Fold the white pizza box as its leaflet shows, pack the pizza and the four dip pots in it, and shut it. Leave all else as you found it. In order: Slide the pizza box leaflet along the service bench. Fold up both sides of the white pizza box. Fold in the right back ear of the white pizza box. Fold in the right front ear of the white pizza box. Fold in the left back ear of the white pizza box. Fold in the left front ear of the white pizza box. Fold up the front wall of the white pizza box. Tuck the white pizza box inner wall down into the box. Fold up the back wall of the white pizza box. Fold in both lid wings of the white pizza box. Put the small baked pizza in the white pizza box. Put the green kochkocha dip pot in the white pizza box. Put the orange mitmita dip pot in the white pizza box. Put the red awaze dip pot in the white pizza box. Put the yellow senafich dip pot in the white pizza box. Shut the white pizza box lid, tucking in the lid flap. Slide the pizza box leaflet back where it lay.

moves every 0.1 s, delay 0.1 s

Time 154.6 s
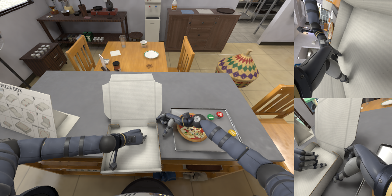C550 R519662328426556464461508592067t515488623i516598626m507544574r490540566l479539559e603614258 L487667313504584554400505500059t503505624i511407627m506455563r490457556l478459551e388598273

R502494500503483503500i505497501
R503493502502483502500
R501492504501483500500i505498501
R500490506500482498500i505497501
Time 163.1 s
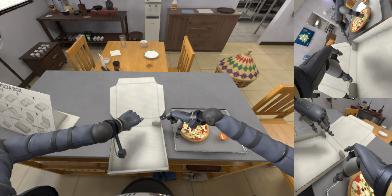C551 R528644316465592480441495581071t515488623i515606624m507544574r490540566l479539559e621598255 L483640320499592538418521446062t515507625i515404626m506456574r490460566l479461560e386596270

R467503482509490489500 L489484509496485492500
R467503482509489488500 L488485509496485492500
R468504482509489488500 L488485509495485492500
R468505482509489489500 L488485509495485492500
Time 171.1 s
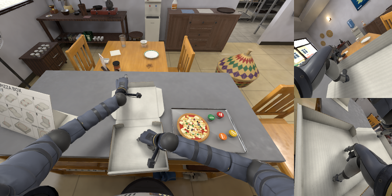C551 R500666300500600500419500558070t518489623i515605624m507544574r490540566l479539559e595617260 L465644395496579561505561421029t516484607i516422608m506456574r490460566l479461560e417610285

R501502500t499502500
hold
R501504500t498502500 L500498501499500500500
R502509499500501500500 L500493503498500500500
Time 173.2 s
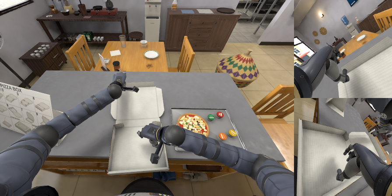C551 R502649302499600501418498557035t516512613i516581615m507544574r490540566l479539559e599613265 L464633389499588547499547412029t516484607i516422608m506456574r490460566l479461560e408602287

R519501548503491508500t500506498i500497501m500500499r500500499 L494504496483509501500
R519500548504491509500t500501499i500500501m499500500r501500500 L494504494484509501500
R518500547504492509500r501500500 L493503492486510501500
R518501547503492509500t500498500i500501499m500500501r500500501 L492503490489512501500
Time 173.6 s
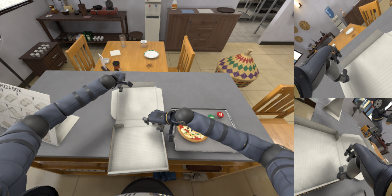C551 R509648322487599505412486546027t516518607i516576609m506544574r490540566l479539559e606603270 L461635386502597524486524404029t516484607i516422608m506456574r490460566l479461560e402593291

R518501548504491508500r499500500 L492504487494515500500
R518501548504491508500 L491504484497517500500
R517501547504492508500 L490504483499518500500
R517501546504492508500 L490504484499519500500
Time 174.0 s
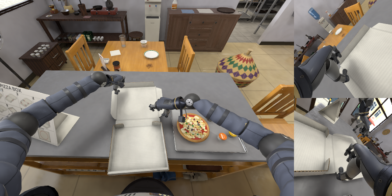C551 R517648344474596507410473533029t516516607i516577608m506544574r490540566l479539559e605599277 L458637380504599512464513407029t516484607i516422608m506456574r490460566l479461560e396588289

R517501546504491508500 L491504484499518500500
R514501540504492507500 L491504485499518500500
R508501521502496504500 L491505484499518501500
R503501505 L491505484499518500500
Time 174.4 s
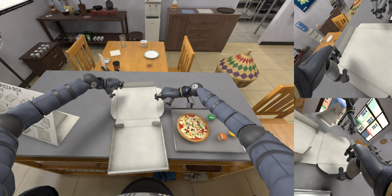C551 R523648363461592508410460520029t516516607i516577608m506544574r490540566l479539559e592600286 L454639372507599510440512421029t516484607i516422608m506456574r490460566l479461560e389584285

L492508484501516496500
R500500499 L493509487504514492500
L493510489506514491500
L492511490506514491500
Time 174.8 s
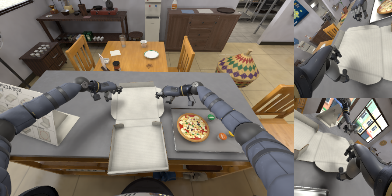C551 R524649365460591508411459519029t516516607i516577608m506544574r490540566l479539559e591600287 L451642366514598510423517438029t516484607i516422608m506456574r490460566l479461560e385585281

L492511490505514491500
L493511489505513491500
L494511489506513492500
L494509490505512493500
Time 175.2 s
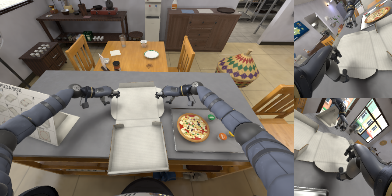C551 R524649365460592508411460519029t516516607i516577608m506544574r490540566l479539559e591600287 L448646362530594513416533457029t516484607i516422608m506456574r490460566l479461560e386592275

L497505495503507495500
hold
L500500500
hold
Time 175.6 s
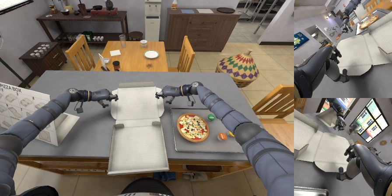C551 R524649365461592508411460519029t516516607i516577608m506544574r490540566l479539559e591600287 L447649359539591515415541468029t516484607i516422608m506456574r490460566l479461560e388596274

hold
hold
R499500499
hold
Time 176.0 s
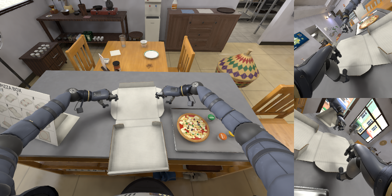C551 R524649365461591508411460519029t516516607i516577608m506544574r490540566l479539559e591600287 L447648359538591514414541468029t516484607i516422608m506456574r490460566l479461560e388596274

hold
R500511500 L500511500e503501503
R499522500 L499522500
R498526501 L499527501
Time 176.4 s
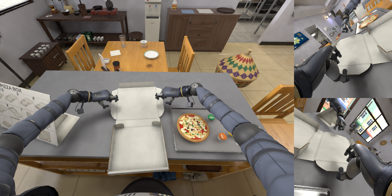C551 R524652365461592508411460519029t516516607i516577608m506544574r490540566l479539559e590601287 L446652359538591514414541468029t516484607i516422608m506456574r490460566l479461560e388596274

R499526502 L499527501
R499526501 L499527501
R498524501 L500524501
R494514500 L506514501500500501500
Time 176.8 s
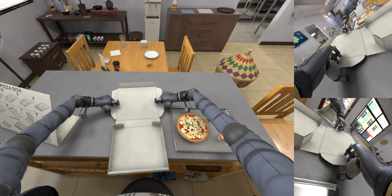C551 R523664365460591508411459519029t516516607i516577608m506544574r490540566l479539559e583604288 L446664360539591514415541468029t516484607i516422608m506456574r490460566l479461560e394601276

R489504499 L511504501
R487500498 L514500500
R486501498500499499500 L514501501500500501500
R490502500499499493500t500501499 L509502501497501507500
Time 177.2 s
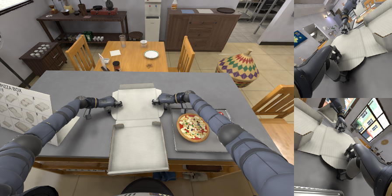C551 R518666365461592508410460519029t516516607i516577608m506544574r490540566l479539559e579605289 L451666360538592514414540468030t516484607i516422608m506456574r490460566l479461560e397603277

R496502501497499487500e503488509 L504502501495501513500t500499499
R499502500497499484500 L502502500495501515500
R498502499497499483500 L502502500495501516500i500501500e497482515
R497502499497499483500t499501499 L503502500494501517500
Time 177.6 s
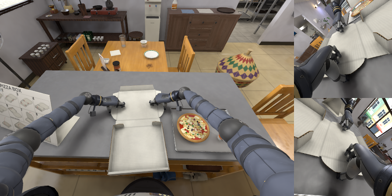C551 R517667364479598504404479519029t517516607i516577607m506544574r490540566l479539559e579601292 L452667360520598507408521468030t517484607i516422607m506456574r490460566l479461560e397599280

R497501500497499482500 L503501500494501517500
R497502500496499482500t498502498i500501501 L503502499494501517500
R496503500496498482500i500501502 L503503500494502518500i500500503
R495501499497498481500 L506502500494502518500t498497497
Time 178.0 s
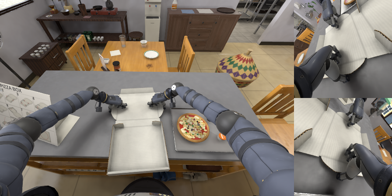C551 R517669364503600499402503518030t517515608i516576605m506544574r490540566l479539559e576596297 L452669360496600499405496468030t517485608i516423605m506456574r490460566l479461560e398593288

R492499499497499481500t497503497i499502504 L508499500494501518500
R487498499497499482500t497503496i499503504 L513499500494501517500t496496496i499497504
R483498498497499485500i499505505 L517499500495501514500i499496504
R479501497498499493500i499508505 L521501500497501507500t497496495i499493504
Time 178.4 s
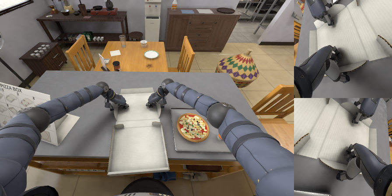C550 R516668365527596496405527517027t517515608i517572605m506544574r490540566l479539559e567591302 L453668360474596492409472469027t517485608i517429606m506456574r490460566l479461560e404589296

R477503498499499501500t497503496i498510505 L522504501499501499500t497496495i498490504
R478506498500499508500t498503496i498512504 L522506502502501492500i498489504
R480508498502499513500i498512504 L520507502503501487500t499497496i498488504
R482509499502499515500t499504496i498512503 L518509502504501485500i498488503
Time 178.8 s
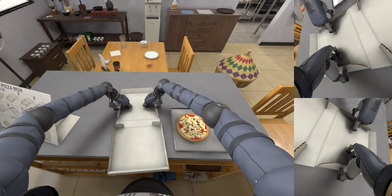C550 R510668365521598497404521517029t515515608i516574608m506544574r490540566l479539559e562591304 L460668361479598494407479469028t514484607i516425608m506456574r490460566l479461560e407590298

R485510500501499515500t500504496i499510502 L512511502504501486500
R493510500501500509500i499508501 L505510501502500491500t501500497i499493501
Rt501500498 Lt501502498
Rt501498499i499505501
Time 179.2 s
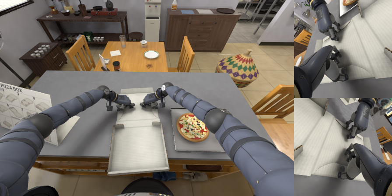C550 R505669365504600500402504517026t514521605i516580608m506544574r490540566l479539559e566596300 L464669362496600500405496469025t514479605i516421608m506456574r490460566l479461560e405594293

Rt502497499 Lt502505499i499495501
R498507500499500500500t502496500i499504501 Lt502505500i499496501
Rt502495500i499503501 Lt502506500
R499507499t502494500 Lt502506500i499497501
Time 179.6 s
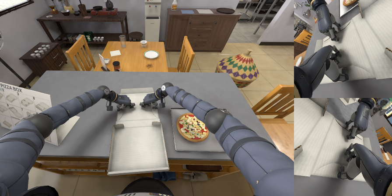C550 R505669365503600500402503517027t515520605i516580608m506544574r490540566l479539559e565596300 L464669362496600500405496469027t515480605i516420608m506456574r490460566l479461560e405595293

R500506499499500500500i500502501 L499507499499500500500i500499501
R503500499499500503500t503494500i500501501e509500499 L496500499500500497500t503506500e494499497
R506492499500500507500e519501496 L493493498501500493500i500501500e487498492
R508488500502502510500t502495499i500497499e523505492 L492489499503498490500t502505499i500503499
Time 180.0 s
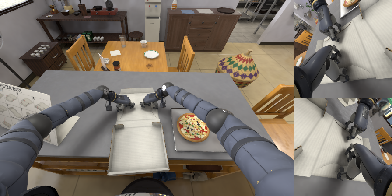C551 R505668364501600500401501517030t516517606i515582609m506544574r490540566l479539559e567595299 L464667361499600500405499469031t517483607i515418609m506456574r490460566l479461560e404594292

R508490500502505512500t501496499i500496499e522508489 L492490499504495489500i501504499
R509492501502507512500 L492492499504494489500
R508493503502507511500i500498499 L492493501504493489500t500502498
R506496507502508508500t500498498 L494496508503493492500
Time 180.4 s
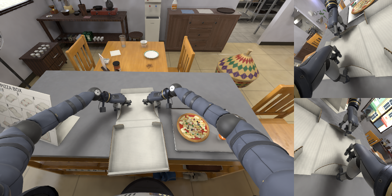C551 R508663365485599504404484524031t517515607i516578608m506544574r490540566l479539559e576598295 L461663361514599506409515463031t517486607i516422608m506456574r490460566l479461560e398595286

R503499512501509504500t499499498 L497499515501494497500t499501498
R501501516500510501500 L499501519500494499500t499500498
R500501517500510500500t499500498 L500501520500494499500t499500498
R500501516500510500500 L500501519500494500500
